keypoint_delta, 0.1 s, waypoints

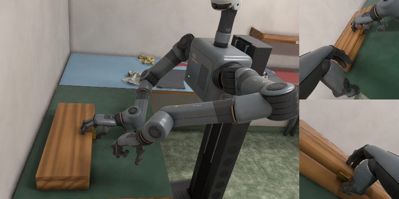R -185 758 979, -57 82 -7, -81 -58 -12, 51, tips 16 13 124, 27 81 125, 6 82 124, -13 40 67. L 0 662 741, -1 100 0, 88 0 -47, 59, tips 17 -9 123, 27 -85 124, 6 -85 124, -13 -40 67. Camera 1625, 6 48 87, 99 -12 0

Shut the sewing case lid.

R500507501495498499503503500t500500500i500500500m500499501r500500500 L499500500504500498496500502t500500500i500500500m500499500r500500500
